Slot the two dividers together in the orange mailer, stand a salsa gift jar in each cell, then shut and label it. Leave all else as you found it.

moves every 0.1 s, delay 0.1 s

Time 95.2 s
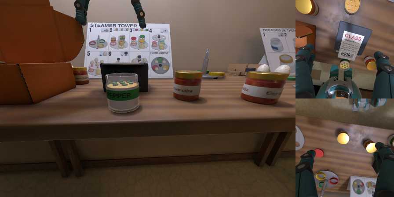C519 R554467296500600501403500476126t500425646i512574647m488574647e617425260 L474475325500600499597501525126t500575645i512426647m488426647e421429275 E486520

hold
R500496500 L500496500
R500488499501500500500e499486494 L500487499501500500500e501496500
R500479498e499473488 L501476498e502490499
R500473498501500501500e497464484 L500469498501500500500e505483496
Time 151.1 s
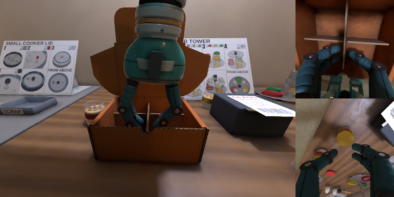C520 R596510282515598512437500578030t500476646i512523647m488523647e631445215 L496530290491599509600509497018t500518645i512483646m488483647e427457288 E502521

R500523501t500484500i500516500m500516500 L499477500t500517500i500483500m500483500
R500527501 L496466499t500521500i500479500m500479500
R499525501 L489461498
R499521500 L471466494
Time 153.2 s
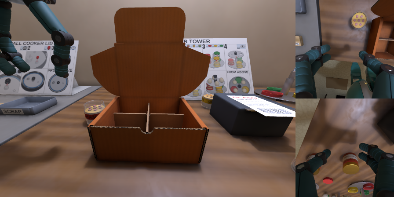C520 R600521287515598512437500578061t500460646i512539647m488539646e631448220 L448503293491599509600509497062t500540645i512461646m488461647e382444263 E502521

R527493534 L500501501
R524496529
R515499517 L500500500
hold
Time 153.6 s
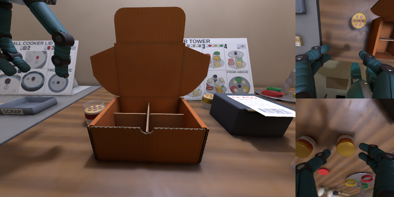C520 R611519300515598511437500578061t500460646i512539647m488539646e630450225 L448504293491599509600509497062t500540645i512461646m488461647e382444263 E502521

hold
hold
R501507501
R503514502
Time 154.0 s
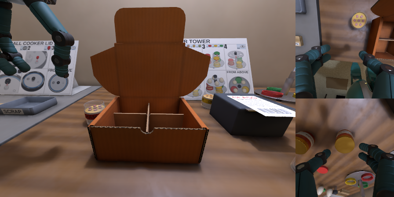C520 R611519301515598512437500578061t500460646i512539647m488539646e631450226 L448503293491599509600509497062t500540645i512461646m488461647e382444263 E502521

R502516501
R501515500
R500513500
R500512500
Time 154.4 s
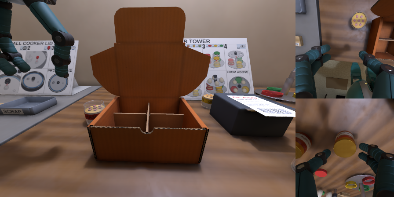C520 R612525301515598512437500578061t500460646i512539647m488539646e631452227 L448503293491599509600509497062t500540645i512461646m488461647e382444263 E502521

R500507500
hold
hold
Rt500504500i500496500m500496500 L485495499499500499500
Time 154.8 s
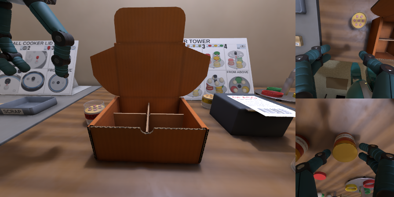C520 R612528301515598512437501578061t500460646i512539647m488539646e631453227 L448503293491599509600509497062t500540645i512461646m488461647e382444263 E502521

Rt500511500i500489500m500489500 L469489498498500498500
Rt500509499i500493500m500493500 L455485496497500498500
Rt500502500i500498500m500498500 L447484495497500497500
Rt500506498i500496499m500496499 L443486494496500497500
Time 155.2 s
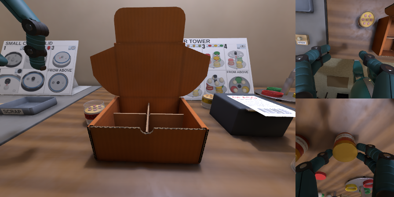C520 R612528301515598512437500578049t500466646i512533647m488533647e631453227 L434499292494600506600506497062t500540645i512461646m488461647e371444248 E502521

Rt500520495i500485497m500485497 L444488494496500497500
Rt500532488i500475493m500475493 L451491496497500498500
R500497500t500535485i500472491m500472491 L460494497498500498500
R500485499t500534486 L478497498
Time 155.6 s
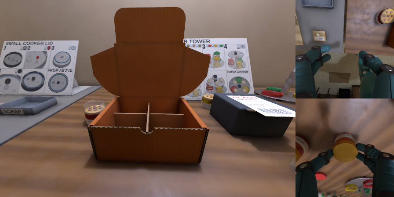C520 R612528301515598512437500578045t500469645i512531646m488532646e631453227 L412494289499600501600501497062t500540645i512461646m488461647e363444231 E502521

R496470498500499500500t500532488i500473492m500473492 L493499499
R480464495499494500500t500531488i500474492
R462467493498490501500t500530489m500474493e497490505
R452471492498488501500i500475493e495491512
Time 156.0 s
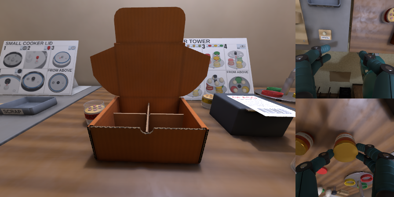C520 R606516300514598512432501574045t500469645i512531646m488532646e630449226 L408493289500600501600500497062t500540645i512461646m488461647e362443230 E502521

R449474491498487500500m500475493e494493516
R448478490498487501500t500529490 L500502500499500500500
R448476492498487501500
R447477492498486501500
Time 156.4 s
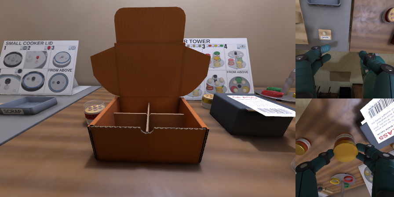C520 R584505296511599512420502560045t500469645i512531646m488532646e627446234 L408493289500600500600500497062t500540645i512461646m488461647e363443230 E502521

R446480492498486501500
R445481494499486501500e480491532
R444484496499485501500
R444488498499483501500t500528490i500476493m500476493
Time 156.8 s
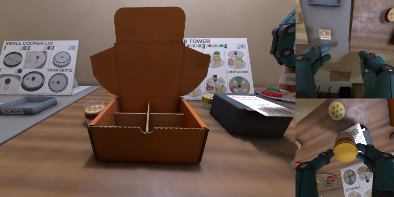C520 R560496293508599512409502541045t500469645i512531646m488532646e618444249 L408493289500600500600500497062t500540645i512461646m488461647e363443230 E502521

R444492499499482502500
R443495502500481502500
R442499505500480502500
R443504508501479502500e460501532
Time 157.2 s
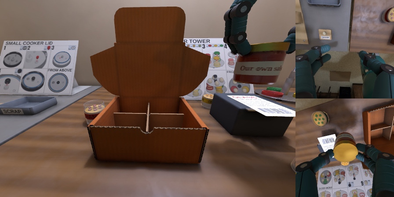C520 R535494293503599513401501515045t500469645i512531646m488532646e602443265 L408493289500600500600500497062t500540645i512461646m488461647e363443230 E502521

R444509510501479502500e459504529
R446513512502478501500e458508527
R447516514502478501500e458511524
R447517515503478501500e458512521
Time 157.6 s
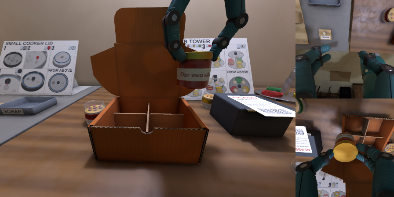C520 R511498298497599514402500482045t500469645i512531646m488532646e584446277 L408494289500600500600500497062t500540645i512461646m488461647e363444230 E502521

R449516514503478502500e459513517
R455514512503481502500e465512512
R465511510503485501500e472508508 L500499500
R481507506502491501500
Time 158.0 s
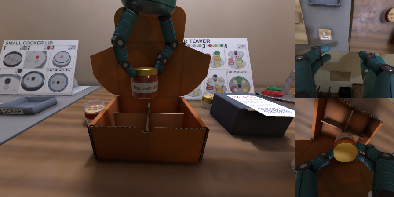C520 R490505303492598516411500454045t500469645i512531646m488532646e568451282 L408493289500600500600500497062t500540645i512461646m488461647e363444230 E502521

hold
R500498501
hold
R500501501501501500500
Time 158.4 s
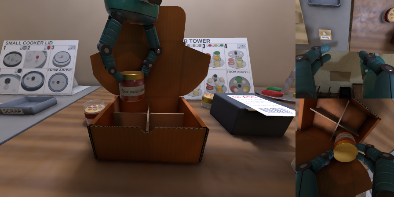C520 R487506304490598517414500450045t500469645i512531646m488532646e567452283 L408493289500600500600500497062t500540645i512461646m488461647e362443230 E502521

R501506505501503500500
R502512509500504500500
R501515507
R500515503500501500500
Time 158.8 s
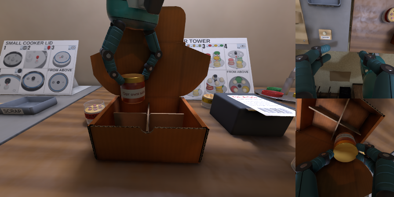C520 R488509307491598517412500453045t500469645i512531646m488532646e567454284 L408493289500600500600500497062t500540645i512461646m488461647e363443230 E502521

R500515500
R500516499
R501516500
R501515500
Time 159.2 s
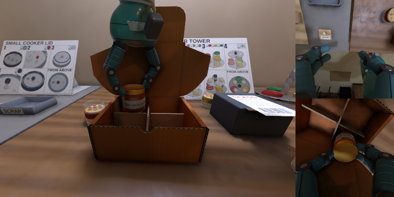C520 R487516307491598517412500453045t500469645i512531646m488532646e567458284 L408493289500600500600500497062t500540645i512461646m488461647e363443230 E502521

R500514500
R500513500
R500510500
R500508500
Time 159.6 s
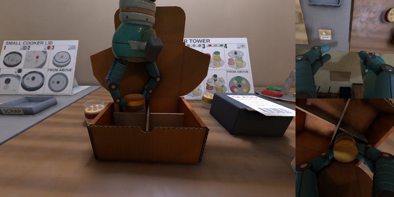C520 R488522307491598518411500453045t500469645i512531646m488532646e567461284 L408493289500600500600500497062t500540645i512461646m488461647e363443230 E502521

R500506500
R500504500
R500502500
hold
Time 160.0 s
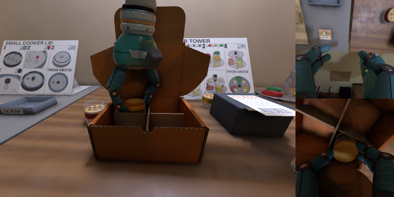C520 R488525307491598518411500453045t500469645i512531646m488532646e567463285 L408493289500600500600500497062t500540645i512461646m488461647e363443230 E502521

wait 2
Rt500515496i500488497m500487497
Rt500501500i500499500m500499500
Rt500499500i500501500m500501500
Rt500499500i500501500m500502500
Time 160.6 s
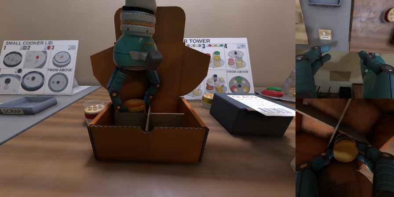C520 R488525307491598518412500453048t500467645i512532647m488533647e567463285 L408493289500600500600500497062t500540645i512461646m488461647e363443230 E502521

R500494500m500501500
R500484500
R503476495499505501500e503484497
R510473487497515502500e510482496
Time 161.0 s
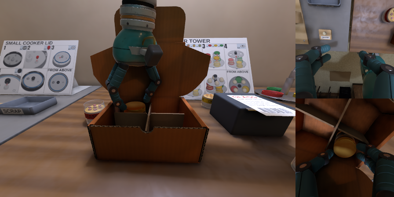C520 R488521307491598518411500454049t500467645i512533646m488534647e567459284 L408493289500600500600500497062t500540645i512461646m488461647e363443230 E502521

R513469484496524503500t500499500e513481495
R512465486495529504500i500501500e511481495
R508455489495532505500e508475493
R506453491495533504500
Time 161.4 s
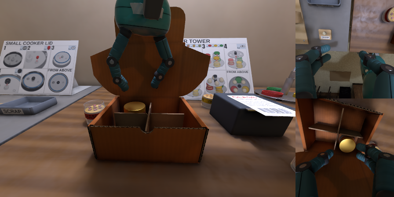C520 R493506301491598515401493489050t500466645i512533646m488534647e572450281 L408493289500600500600500497062t500540645i512461646m488461647e363443230 E502521

R505450492495533504500
R505449493495533504500
R504449495495533504500
R504451498495533503500t500499501
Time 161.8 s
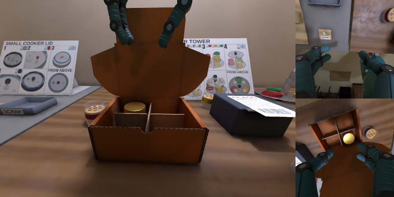C520 R495485298491599513409487538050t500466645i512533646m488534647e573439278 L408494289500600500600500497062t500540645i512461646m488461647e363444230 E502521

R505456502495533503500e496472489
R506461507495533503500
R507467512494533502500
R508474518494533502500
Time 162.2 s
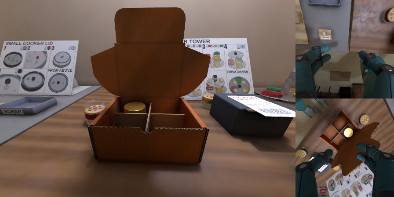C520 R497466299492599509439487578051t500465646i512533646m488534647e571429274 L408494289500600500600500497062t500540645i512461646m488461647e363444230 E502521

R509482526495533501500
R511490533495533500500
R512500540495532500500
R513509547494532499500
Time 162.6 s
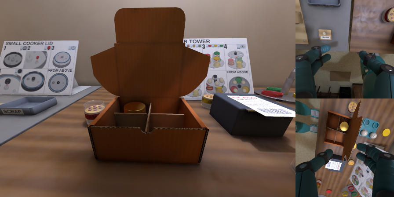C520 R502459311494600504484495599051t500465646i512533646m488534647e566427274 L408493289500600500600500497062t500540645i512461646m488461647e363444230 E502521

R513518547494533498500e477509507
R513524542495533498500
R512529534495532497500
R512535526495532496500
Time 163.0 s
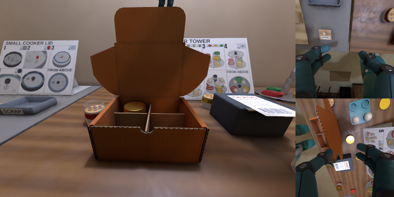C520 R507467329496600497532504594051t500465646i512533646m488534647e556433278 L408493289500600500600500497062t500540645i512461646m488461647e363443230 E502521

R511542516495533495500
R511548506495533494500
R510553498494532493500e510521507
R510556492494531492500e512521506
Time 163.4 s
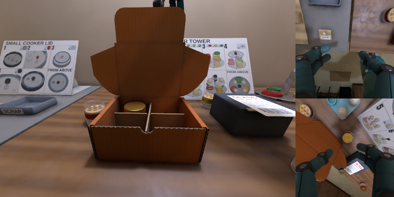C520 R512486335501599489573507567051t500465646i512533646m488534647e556442282 L408493289500600500600500497062t500540645i512461646m488461647e363444230 E502521

R508553490495529492500e512521505
R507545491496525493500e509519504
R505532494497518495500
R502514497
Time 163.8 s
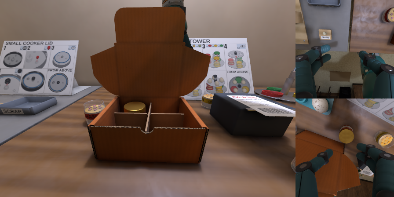C520 R516508331506598481594501533051t500465646i512533646m488534647e559450284 L408493289500600500600500497062t500540645i512461646m488461647e363443230 E502521

hold
hold
hold
R500511501t500495500i500506500m500505500
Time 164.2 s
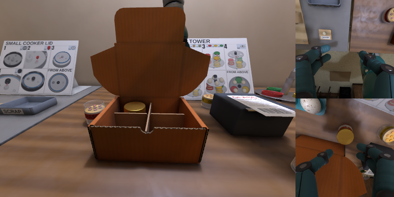C520 R516509330506598480596500530051t500465646i512533646m488534647e560451284 L408493289500600500600500497062t500540645i512461646m488461647e363444230 E502521

R500523502
R500528502
R500525502i500502500
R500522501
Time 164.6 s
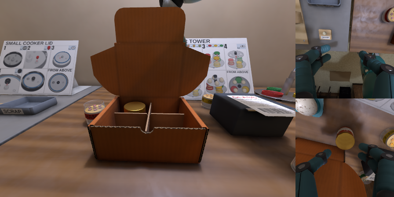C520 R516519331506598480595501530060t500461646i512539646m488538647e560457285 L408493289500600500600500497062t500540645i512461646m488461647e363443230 E502521

R500518500m500501500
R500515500
R500512500
R500507500
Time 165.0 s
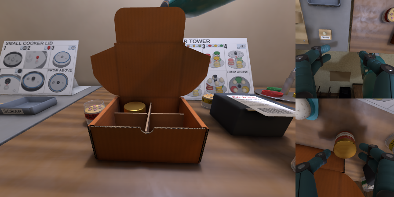C520 R516526331506598480595500530061t500460646i512539646m488539647e559460285 L408493289500600500600500497062t500540645i512461646m488461647e363444230 E502521

R500502500
hold
R500500500
Rt500504500i500496500m500496500
Rt500511500i500489500m500489500
Rt500509498i500493499m500493499
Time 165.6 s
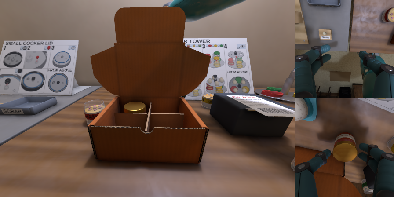C520 R516527331506598480595500530058t500462646i512537647m488537647e560461285 L408493289500600500600500497062t500540645i512461646m488461647e363443230 E502521

Rt500503500i500498500m500498500
Rt500504499i500498500m500498500
Rt500517496i500487498m500486498
Rt500530490i500477494m500476494
Rt500536485i500473491m500471491
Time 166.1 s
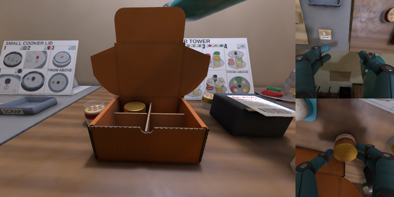C520 R516527331506598480595500530046t500469645i512530646m488532647e560461285 L408493289500600500600500497062t500540645i512461646m488461647e363443230 E502521

R501498500t500533486i500475492m500473491
R505486502500496501500t500532488i500476493m500473492
R510473505501490503500t500529489i500477493m500474492e507483497
R519466509502480505500t500528490i500478494m500475493e513480496
